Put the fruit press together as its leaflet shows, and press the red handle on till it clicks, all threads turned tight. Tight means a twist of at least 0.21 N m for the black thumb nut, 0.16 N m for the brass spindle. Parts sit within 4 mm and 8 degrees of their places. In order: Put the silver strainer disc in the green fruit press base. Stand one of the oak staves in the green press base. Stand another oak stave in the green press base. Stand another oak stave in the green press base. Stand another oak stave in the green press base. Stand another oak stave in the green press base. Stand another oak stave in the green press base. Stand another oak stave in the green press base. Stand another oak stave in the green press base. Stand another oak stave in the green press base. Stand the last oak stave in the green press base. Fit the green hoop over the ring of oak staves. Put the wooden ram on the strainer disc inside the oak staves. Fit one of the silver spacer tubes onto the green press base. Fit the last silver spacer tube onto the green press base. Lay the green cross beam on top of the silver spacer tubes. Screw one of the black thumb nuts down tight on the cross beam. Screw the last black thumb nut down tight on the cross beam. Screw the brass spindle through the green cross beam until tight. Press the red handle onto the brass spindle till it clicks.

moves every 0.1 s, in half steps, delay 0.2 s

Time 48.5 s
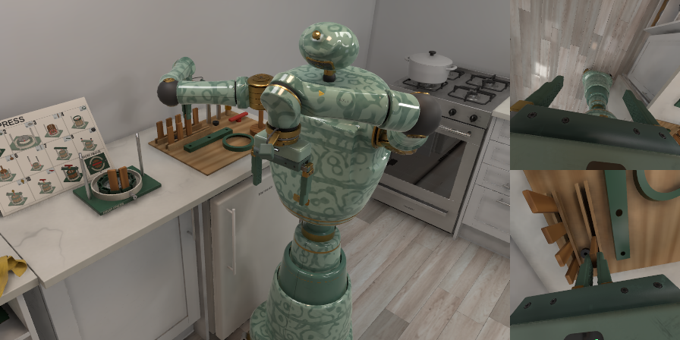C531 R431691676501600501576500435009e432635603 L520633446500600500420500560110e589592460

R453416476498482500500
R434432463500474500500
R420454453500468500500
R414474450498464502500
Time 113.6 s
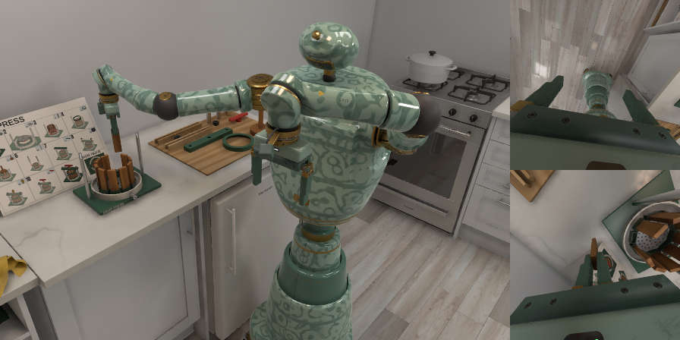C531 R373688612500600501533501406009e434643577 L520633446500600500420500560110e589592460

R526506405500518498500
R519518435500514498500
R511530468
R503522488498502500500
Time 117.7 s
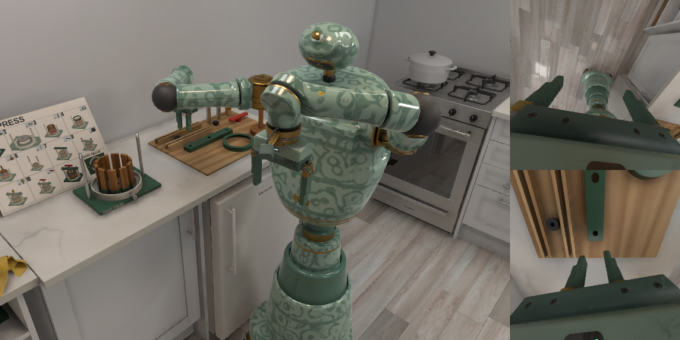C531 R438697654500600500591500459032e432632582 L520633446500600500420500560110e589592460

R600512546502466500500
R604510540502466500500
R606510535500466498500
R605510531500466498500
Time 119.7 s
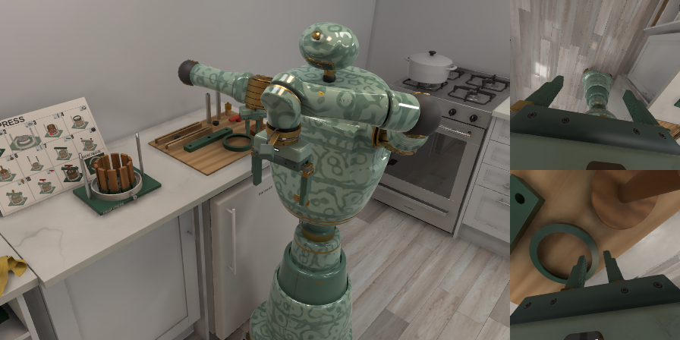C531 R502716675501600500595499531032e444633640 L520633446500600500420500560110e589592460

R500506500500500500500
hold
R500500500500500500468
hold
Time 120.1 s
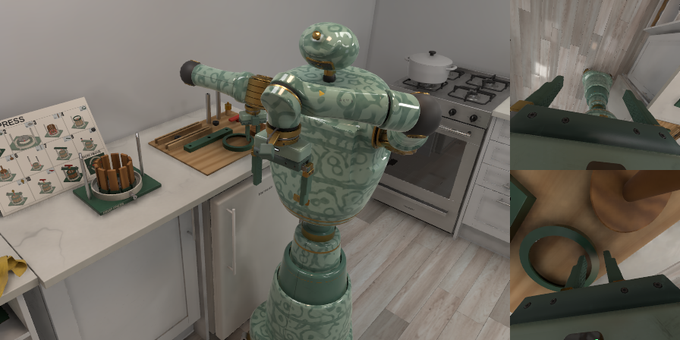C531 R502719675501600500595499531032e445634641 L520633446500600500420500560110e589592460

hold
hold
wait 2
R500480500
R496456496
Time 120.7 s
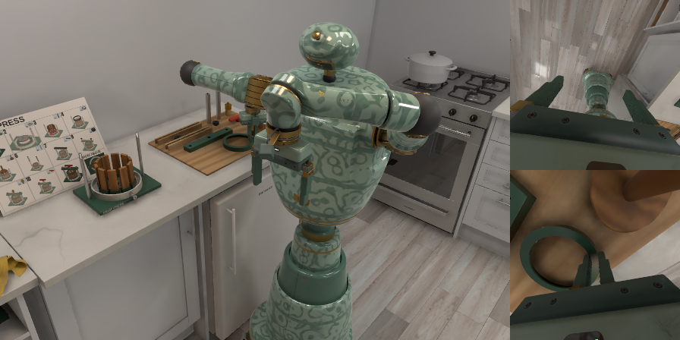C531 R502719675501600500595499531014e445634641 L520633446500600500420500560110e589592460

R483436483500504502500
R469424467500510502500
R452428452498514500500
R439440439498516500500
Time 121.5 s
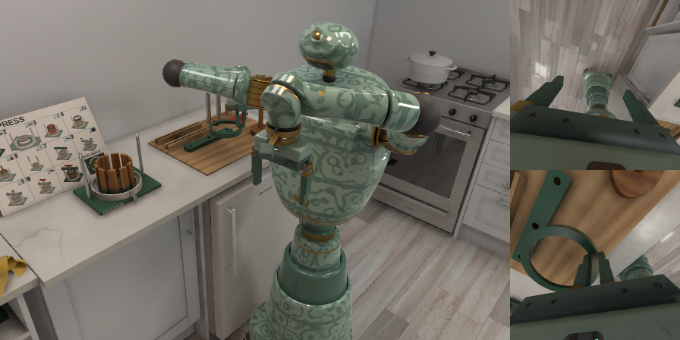C531 R485696659501600501599499517014e433625607 L520633446500600500420500560110e589592460

R431458429498520500500e508498366
R431458429498520500500
R429460429498520502500
R429462429498520502500
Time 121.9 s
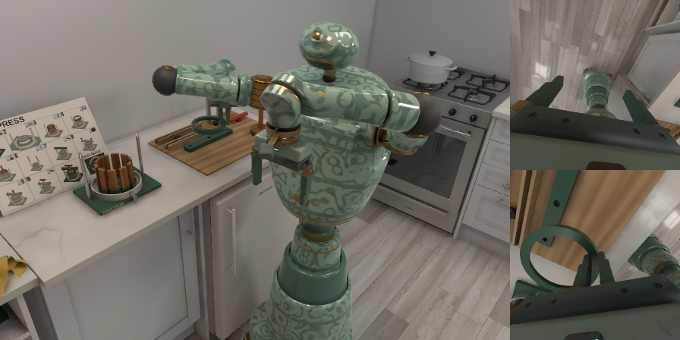C531 R468685642501600501600499499014e434624578 L520633446500600500420500560110e589592460

R429462431498518502500
R427464429498520502500
R427466429498520500500
R427468427498520500500
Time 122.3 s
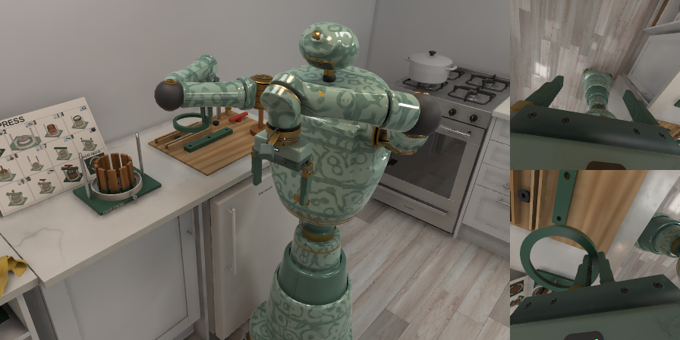C531 R452677627500600502599500484014e444625554 L520633446500600500420500560110e589592460

R425468427498520502500
R425470427498520502500
R425474427498520502500
R425476427498520502500
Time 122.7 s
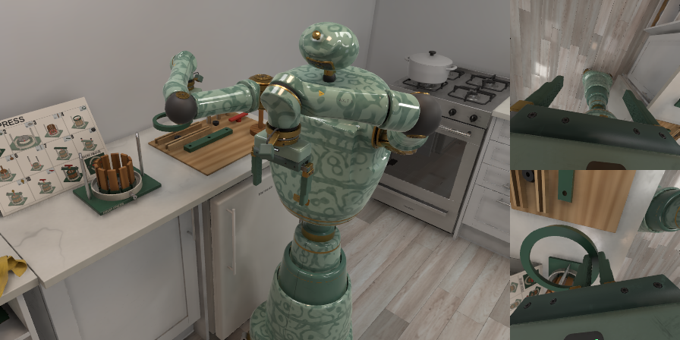C531 R436670611501600502595500469014e454629541 L520633446500600500420500560110e589592460

R425478425498520500500
R425480425498520502500
R425480425498522502500
R423484425498522502500
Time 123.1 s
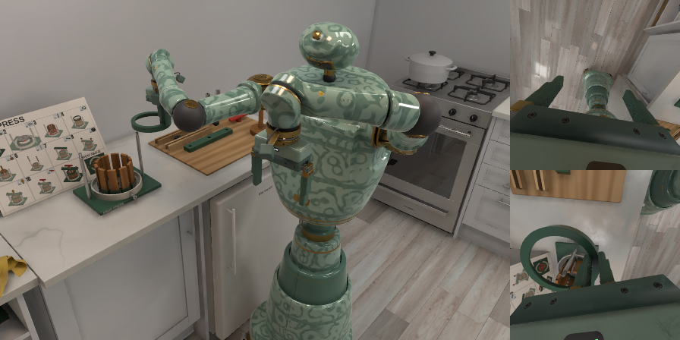C531 R421666596501600502590500456014e458632537 L520633446500600500420500560110e589592460

R423492425498520502500e494512504
R425504427498520502500e492508506
R431528433498520502500e488522511
R441552441498516502500e489542513
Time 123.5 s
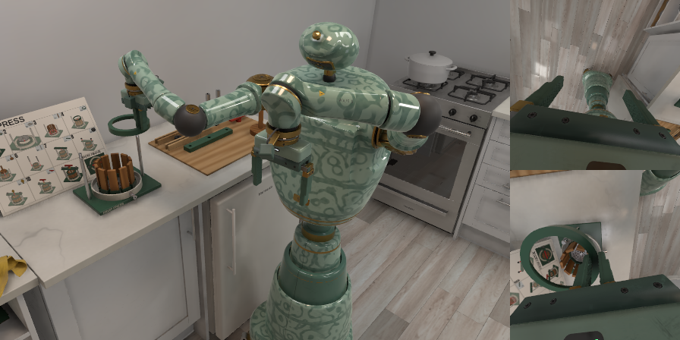C531 R405664580501600501582500442014e457634538 L520633446500600500420500560110e589592460

R458576460500510502500e495566512
R475588477500506502500e501580514
R490574492
R498552500
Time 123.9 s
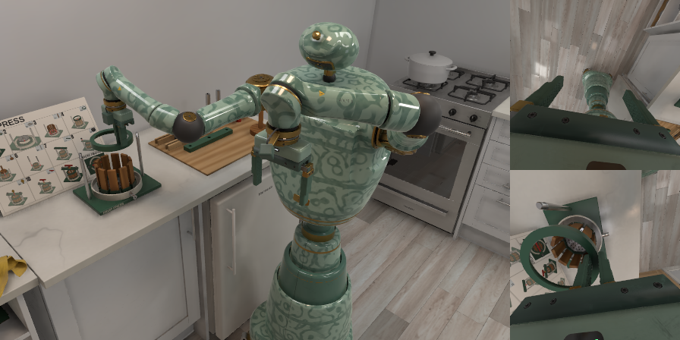C531 R393678569501600502575500434014e456647540 L520633446500600500420500560110e589592460

R500526502
hold
hold
R502512502
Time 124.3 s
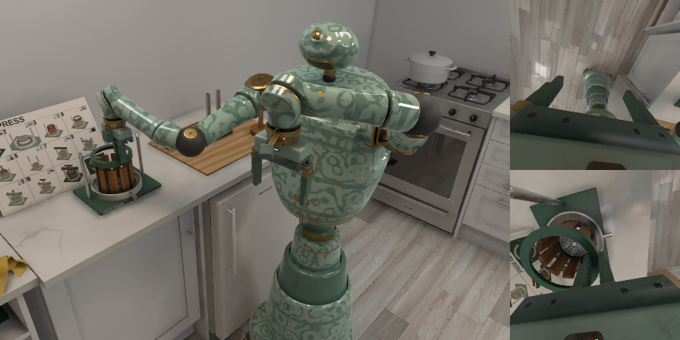C531 R392688568500600501575500434014e457654542 L520633446500600500420500560110e589592460

R502526504500502500500
R502530502
R502526502
R502516502
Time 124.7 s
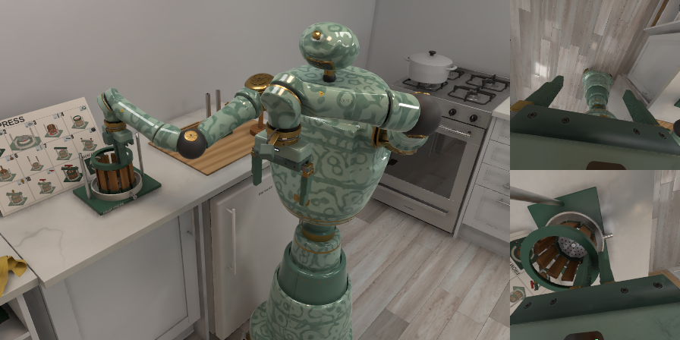C531 R393691569501600501574500433014e457658543 L520633446500600500420500560110e589592460

hold
R500498500
hold
R500498500500500500510
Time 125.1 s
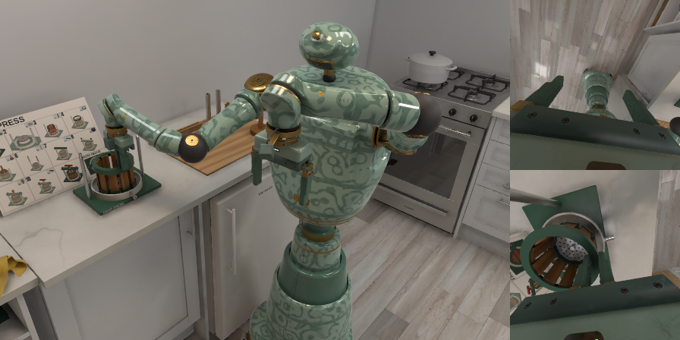C531 R393695569501600501574500433014e458660543 L520633446500600500420500560110e589592460

hold
hold
hold
R502498502
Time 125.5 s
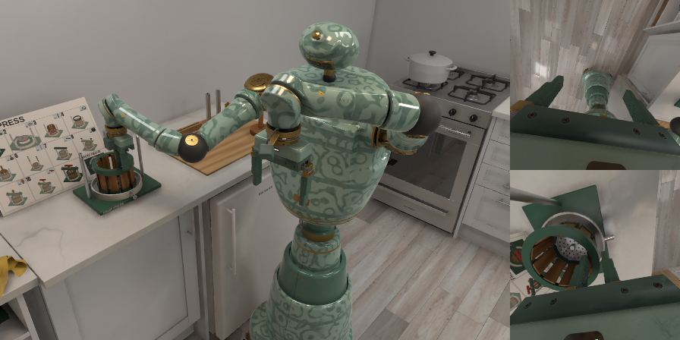C531 R393694569501600501574500433024e458659543 L520633446500600500420500560110e589592460

R502482504
R508466510500500500522
R529466531
R550472556
R563484571
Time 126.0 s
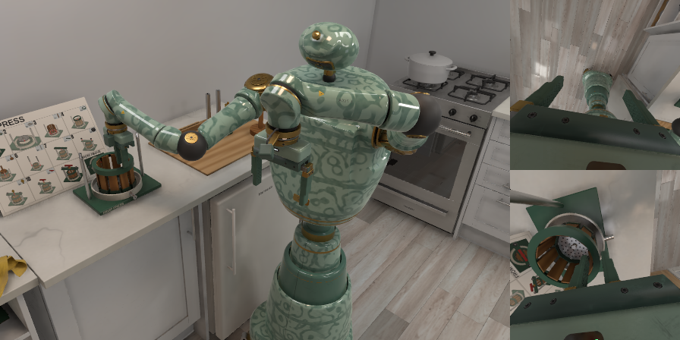C531 R394690570501600501574500433046e458655541 L520633446500600500420500560110e589592460

R570494579
R572496581
R572496581
R572496581
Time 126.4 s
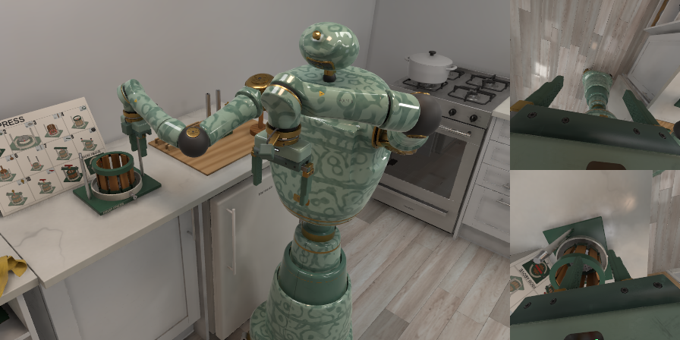C531 R410687588500600500574500433046e459650538 L520633446500600500420500560110e589592460

R572496581
R572496581502500500500
R572498583
R572498581
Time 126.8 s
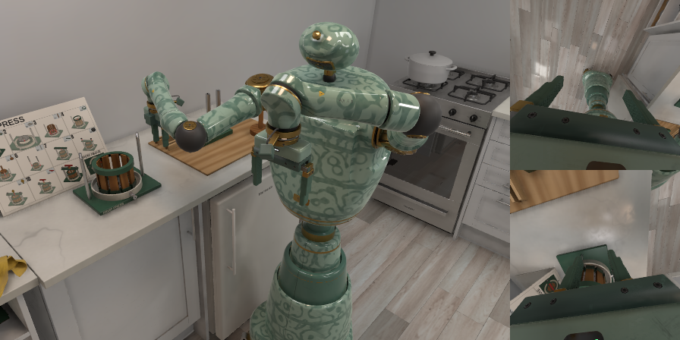C531 R426686605500600500574500433046e455646541 L520633446500600500420500560110e589592460

R570496581
R570496581
R572496583
R572496583
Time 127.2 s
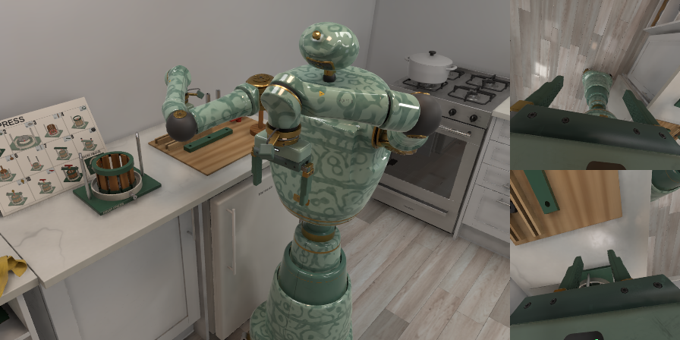C531 R439685621500600500574500433046e446640551 L520633446500600500420500560110e589592460

R570496581
R570496581
R572496583
R572496583
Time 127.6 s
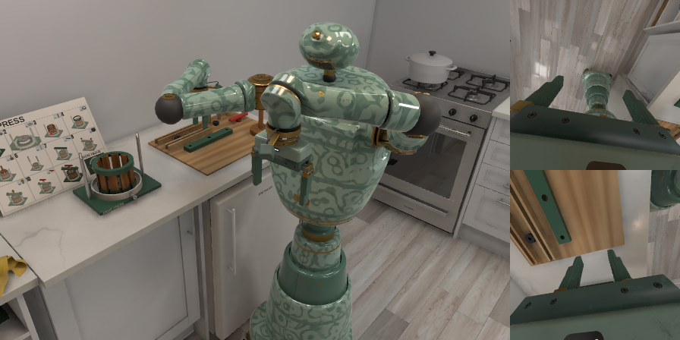C531 R457685640500600500574500433046e435634571 L520633446500600500420500560110e589592460

R572494583
R572494583
R572496583
R572496583
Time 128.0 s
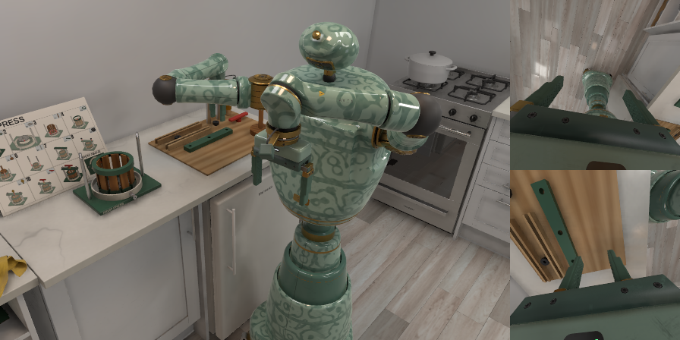C531 R473684658500600499574500433046e431629598 L520633446500600500420500560110e589592460

R572496583
R572496583
R572494583
R574494583
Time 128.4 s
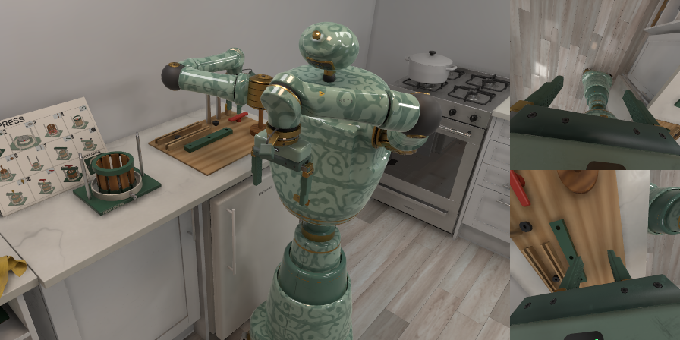C531 R486683673500600499574499433046e437629624 L520633446500600500420500560110e589592460

R574496583
R572500581
R565504575
R546516554
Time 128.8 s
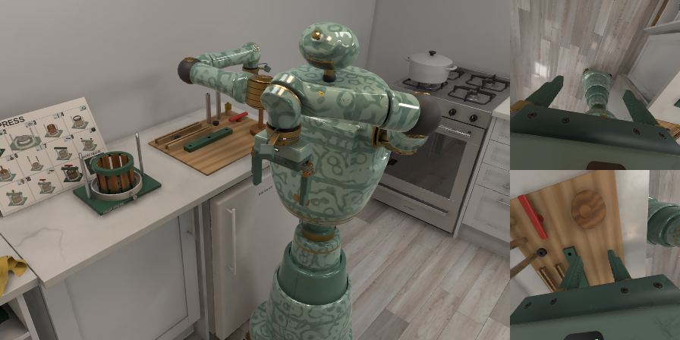C531 R504683692500600499574499433046e449633646 L520633446500600500420500560110e589592460

R525526529
R509518512
R502504506
hold
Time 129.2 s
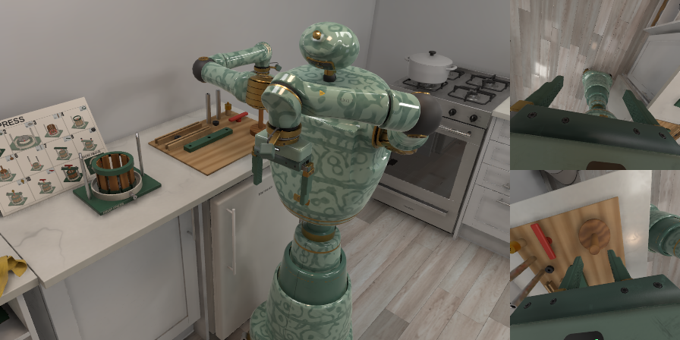C531 R510687699500600499574499433046e455635653 L520633446500600500420500560110e589592460

hold
R502510500500498500500
R500522500
R500534500
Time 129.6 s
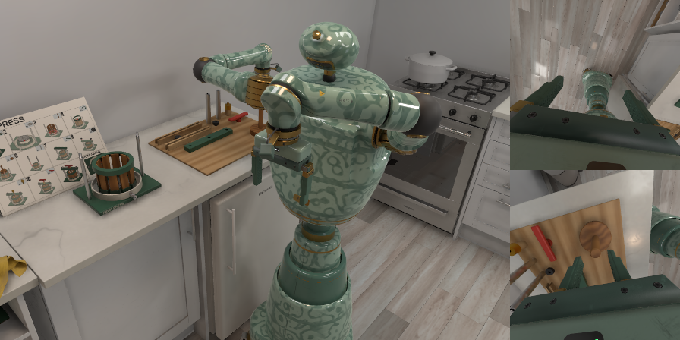C531 R511687700500600500574500433046e455635653 L520633446500600500420500560110e589592460

R502540500
R502534500
R500526500
R500514500
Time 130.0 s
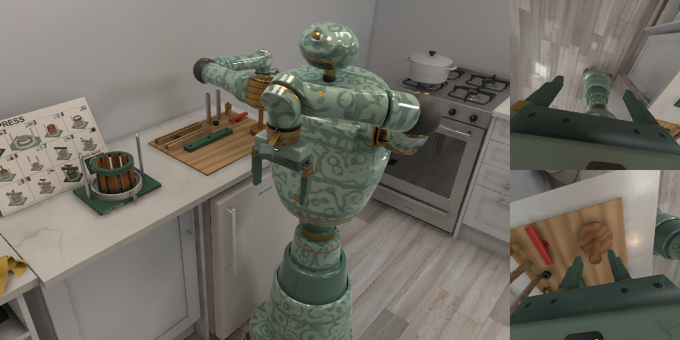C531 R511695700500600500575500434046e456636653 L520633446500600500420500560110e589592460

hold
hold
R500498500500500500460
R500500500500500500460
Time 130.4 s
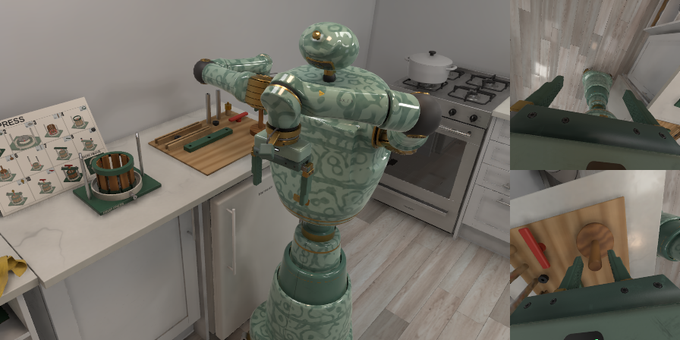C531 R511697700500600500575500434046e456636653 L520633446500600500420500560110e589592460

R500500500500500500466
hold
hold
hold
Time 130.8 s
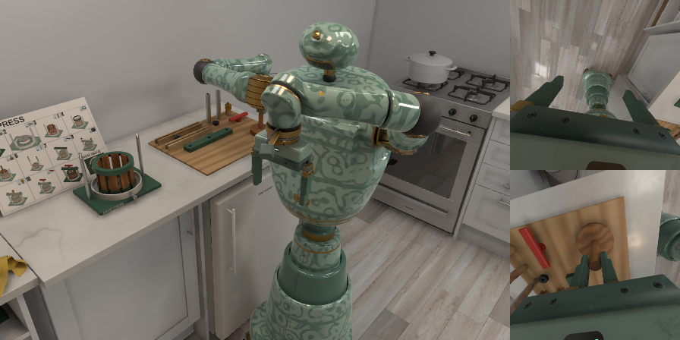C531 R511697700500600500575500434021e456636653 L520633446500600500420500560110e589592460

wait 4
R500482498
R496460496
R483436483
R466422465
R448430450
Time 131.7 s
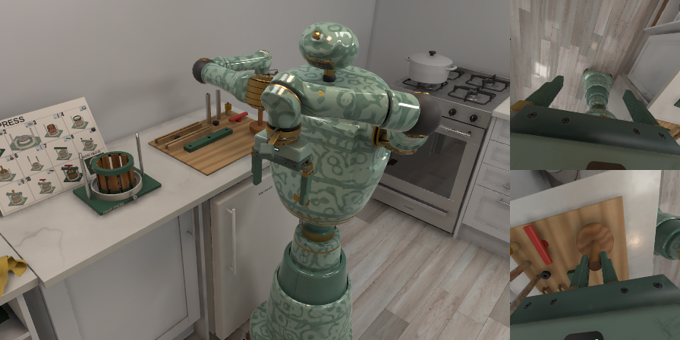C531 R508687697500600500575500434021e454635651 L520633446500600500420500560110e589592460

R435444441500500500500
R429454435
R429458431
R429460431
